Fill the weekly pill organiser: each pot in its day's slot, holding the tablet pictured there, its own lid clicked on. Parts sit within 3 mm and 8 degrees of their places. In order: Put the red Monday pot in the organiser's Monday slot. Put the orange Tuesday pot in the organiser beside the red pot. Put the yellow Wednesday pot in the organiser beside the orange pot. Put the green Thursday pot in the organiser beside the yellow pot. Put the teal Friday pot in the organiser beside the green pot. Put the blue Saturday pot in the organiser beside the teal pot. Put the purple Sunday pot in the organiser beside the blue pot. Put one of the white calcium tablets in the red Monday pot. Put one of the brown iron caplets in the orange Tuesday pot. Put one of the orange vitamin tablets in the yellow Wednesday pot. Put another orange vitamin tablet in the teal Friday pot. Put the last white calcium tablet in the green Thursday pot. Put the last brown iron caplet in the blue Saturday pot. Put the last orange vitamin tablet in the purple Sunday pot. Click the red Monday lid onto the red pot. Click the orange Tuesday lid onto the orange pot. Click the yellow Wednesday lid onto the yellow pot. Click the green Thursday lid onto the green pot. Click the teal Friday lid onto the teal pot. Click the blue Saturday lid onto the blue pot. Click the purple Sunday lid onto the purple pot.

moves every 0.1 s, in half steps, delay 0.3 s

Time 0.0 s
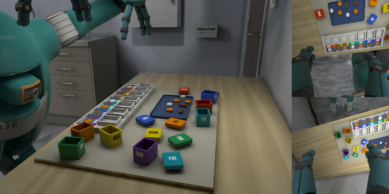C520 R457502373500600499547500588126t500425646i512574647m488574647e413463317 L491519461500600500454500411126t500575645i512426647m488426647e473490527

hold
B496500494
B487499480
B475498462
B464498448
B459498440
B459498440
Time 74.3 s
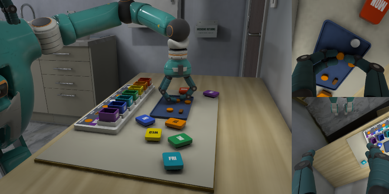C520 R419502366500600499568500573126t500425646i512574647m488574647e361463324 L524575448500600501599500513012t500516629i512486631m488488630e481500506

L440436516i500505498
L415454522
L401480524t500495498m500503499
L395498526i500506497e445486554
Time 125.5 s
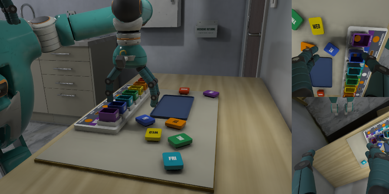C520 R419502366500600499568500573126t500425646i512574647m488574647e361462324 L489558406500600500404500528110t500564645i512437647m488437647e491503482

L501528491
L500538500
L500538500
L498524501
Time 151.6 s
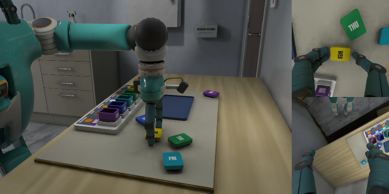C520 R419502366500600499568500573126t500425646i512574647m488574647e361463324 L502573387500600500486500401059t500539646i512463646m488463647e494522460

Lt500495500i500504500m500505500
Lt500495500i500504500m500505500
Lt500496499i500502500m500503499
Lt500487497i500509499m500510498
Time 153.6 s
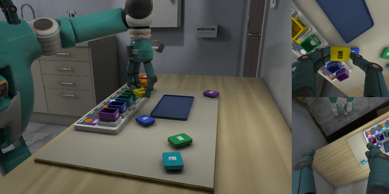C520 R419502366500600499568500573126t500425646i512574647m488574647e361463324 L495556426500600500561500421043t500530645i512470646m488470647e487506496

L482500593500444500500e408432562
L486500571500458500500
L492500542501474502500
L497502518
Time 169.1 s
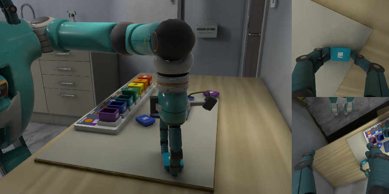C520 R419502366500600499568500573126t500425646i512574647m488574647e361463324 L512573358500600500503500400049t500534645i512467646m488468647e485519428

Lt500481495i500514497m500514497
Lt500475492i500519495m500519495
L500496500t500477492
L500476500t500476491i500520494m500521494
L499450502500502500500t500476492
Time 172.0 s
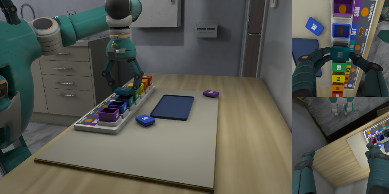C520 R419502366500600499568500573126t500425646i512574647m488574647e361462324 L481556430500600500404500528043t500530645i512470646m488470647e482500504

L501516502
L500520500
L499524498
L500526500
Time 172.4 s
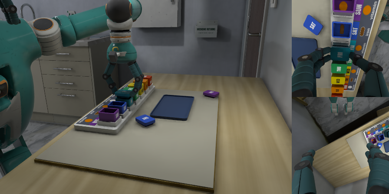C520 R419502366500600499568500573126t500425646i512574647m488574647e361462324 L481559430500600500404500527043t500530645i512470646m488470647e482500505

L500532500
L500532500
hold
hold
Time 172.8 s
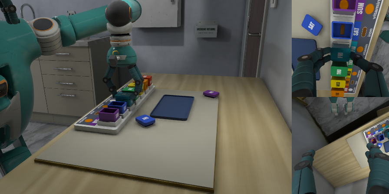C520 R418502367500600499568500573126t500425646i512574647m488574647e361462324 L481561430501600499404501527043t500530645i512470646m488470646e482501505

hold
L498518501t500487497i500509499m500510499
L498510501t500499500i500501500m500501500
L500508500t500502500i500499500m500499500
L500506500t500503500i500498500m500498500
L498502501t500503500i500497500m500497500
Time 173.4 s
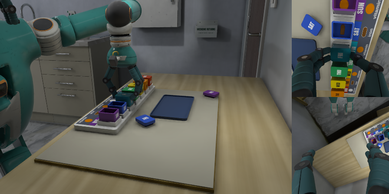C520 R418502367500600499568500573126t500425646i512574647m488574647e361463324 L481562430501600499404501527043t500530645i512470645m488470646e482501505

L498498501t500505500i500494500m500494500
L500490500t500505501i500494501
L502480499i500496501m500496501
L506470492500506500500
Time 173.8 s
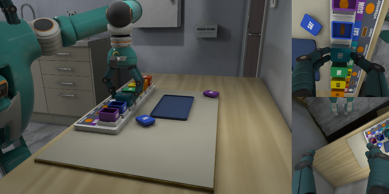C520 R419502366500600499568500573126t500425646i512574647m488574647e361463324 L481562430500600500404500527049t500533645i512468645m488468646e482501505

L513468481500516500500
L524476468500526500500
L531486459500534500500
L534494454500538500500e527524452
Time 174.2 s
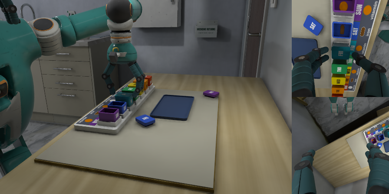C520 R419502367500600499568500573126t500425646i512574647m488574647e361462324 L481558430500600500404500529059t500538646i512462646m488463646e482501504

L536498453500540500500e524520449
L534502454500540500500e522520449
L534508454499538498500e519522452
L532524455499536498500
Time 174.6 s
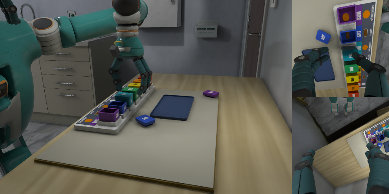C520 R419502366500600499568500573126t500425646i512574647m488574647e361462324 L488554422500600500413500550059t500539646i512462646m488462647e487505495

L530544460502532499500
L520552475499520498500
L508550491
L500530500
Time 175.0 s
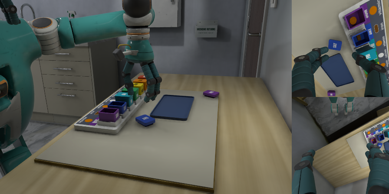C520 R419502366500600499568500573126t500425646i512574647m488574647e361463324 L495557412500600500431500572059t500539646i512462646m488462647e492510485

L498510501500500500500
hold
hold
L501514504
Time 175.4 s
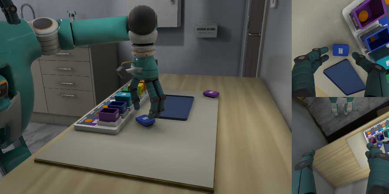C520 R419502367500600499568500573126t500425646i512574647m488574647e361462324 L497566409500600500438500578059t500538646i512462646m488462647e493515482

L504528505500502500500
L503532503
L500526500
L500516500
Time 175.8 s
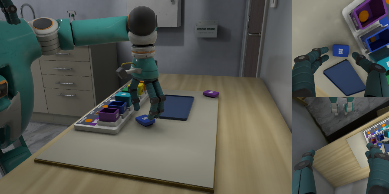C520 R419502366500600499568500573126t500425646i512574647m488574647e361462324 L497567409500600500438500578059t500538646i512462646m488462647e492515482

hold
hold
hold
Lt500495500i500505500m500505500
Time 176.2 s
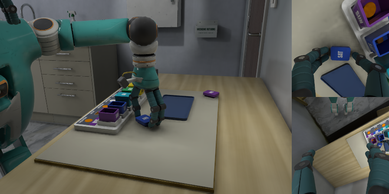C520 R419502366500600499568500573126t500425646i512574647m488574647e361463324 L498572409500600500439500579059t500539646i512462646m488462647e492517483

hold
Lt500495500i500505500m500505500
Lt500495500i500505500m500505500
Lt500495500i500505500m500505500
Lt500495500i500505500m500505500
Lt500496499i500503500m500503499
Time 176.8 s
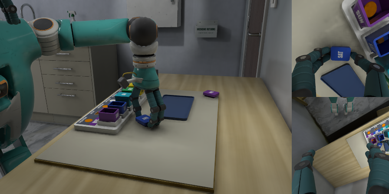C520 R419502366500600499568500573126t500425646i512574647m488574647e361463324 L498573409500600500439500579050t500534646i512467646m488467647e492517483

Lt500486496i500509498m500510498
Lt500478493i500516496m500516496
Lt500476492i500519495m500519495
L498488501t500476492i500520495m500520495
L498466501
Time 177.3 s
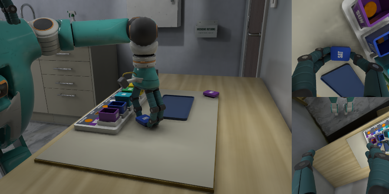C520 R419502366500600499568500573126t500425646i512574647m488574647e361463324 L498572409500600500439500579044t500531645i512469647m488469647e492517483

L494444502500496500500
L487428504500488500500
L478434509500480500500
L468460512500472500500
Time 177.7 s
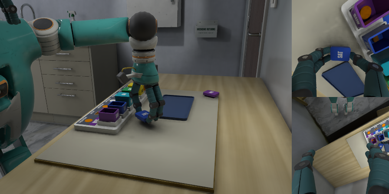C520 R419502366500600499568500573126t500425646i512574647m488574647e361463324 L497568409500600500438500579043t500530645i512470647m488470647e492516483

L464484513500468500500
L462496514501466502500
L462500512501466502500
L462502512500468500500e495486512
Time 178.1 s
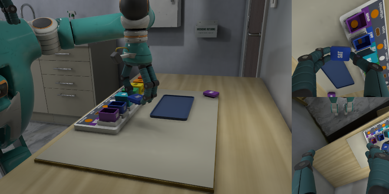C520 R419502366500600499568500573126t500425646i512574647m488574647e361462324 L492557411500600500426500567043t500530645i512470647m488470647e492511484

L462500514500468500500
L462500514501466502500
L468502512501470502500
L475500508500478500500
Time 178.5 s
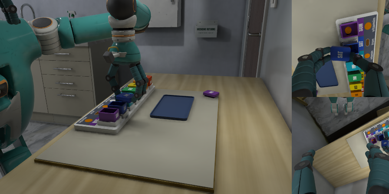C520 R419502366500600499568500573126t500425646i512574647m488574647e361462324 L484556414500600500412501547043t500530645i512470647m488470647e491509487

L485500505500486500500
hold
hold
L500500500
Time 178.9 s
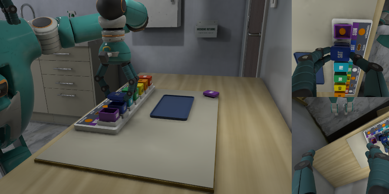C520 R419502366500600499568500573126t500425646i512574647m488574647e361462324 L477556416500600500404500529043t500530645i512470647m488470647e490507489

hold
L501504502
L499512504500498500500
L500518506500496500500
L499518504
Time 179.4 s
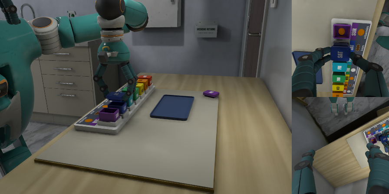C520 R419502366500600499568500573126t500425646i512574647m488574647e361462324 L477556416500600500404500528043t500530645i512470647m488470647e490507489

L500518500
L502522499
L500526500
L500528500
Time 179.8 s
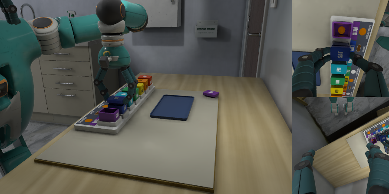C520 R419502366500600499568500573126t500425646i512574647m488574647e361462324 L477560417500600500403500526043t500530645i512470647m488470647e490508490

L500532500
hold
hold
L500518500t500481495i500514497m500514497
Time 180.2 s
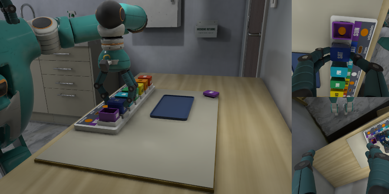C520 R418502367500600499568500573126t500425646i512574647m488574647e361462324 L477562417501600499403501526043t500530645i512470646m488470646e490509490

L501510502t500494499i500505500m500505500
L500506500t500501500i500499500m500499500
L500504500t500502500i500498500m500498500
Lt500503500i500497500m500497500
L500500500t500504500i500496500m500496500
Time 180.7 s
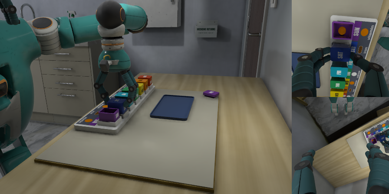C520 R419502366500600499568500573126t500425646i512574647m488574647e361462324 L477562417501600499403501526043t500530645i512470646m488470646e490509490

L500490500t500506500i500495500m500494500
L501480502500498500500m500495500
L511468507500488500500t500503501
L525462513500476500500
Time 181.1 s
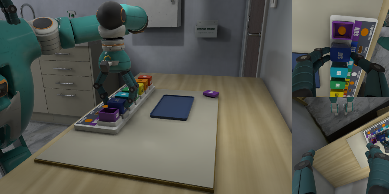C520 R419502366500600499568500573126t500425646i512574647m488574647e361462324 L477562417500600500404500526050t500534645i512467646m488467646e490509490

L546470528500456500500
L564482537500440500500
L571492541501432502500
L574496542501430502500
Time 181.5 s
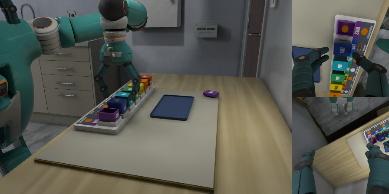C520 R419502366500600499568500573126t500425646i512574647m488574647e361462324 L480556418500600500402500518059t500539645i512463646m488463646e489506492

L574500542500428500500
L574502542499428498500
L574500542500430500500
L574500542502430499500
